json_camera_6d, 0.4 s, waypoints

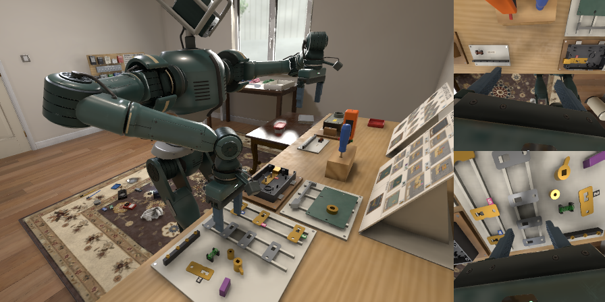R 5 172 594, 3 91 42, -60 35 -71, 66. L 314 -189 885, 3 91 42, -77 29 -57, 110. Base. Camera 454, -3 -91 -42
{"right": {"position": [0.005, 0.172, 0.594], "rotation": [0.797, 0.231, -0.558, -0.603, 0.354, -0.715], "gripper": 0.066}, "left": {"position": [0.314, -0.189, 0.885], "rotation": [0.638, 0.310, -0.705, -0.769, 0.291, -0.569], "gripper": 0.110}, "base": [0.000, 0.000, 0.000]}

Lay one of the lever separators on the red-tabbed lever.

{"right": {"position": [0.005, 0.200, 0.608], "rotation": [0.791, 0.234, -0.565, -0.611, 0.350, -0.710], "gripper": 0.066}, "left": {"position": [0.314, -0.189, 0.885], "rotation": [0.638, 0.310, -0.705, -0.769, 0.291, -0.568], "gripper": 0.110}, "base": [0.000, 0.000, 0.000]}
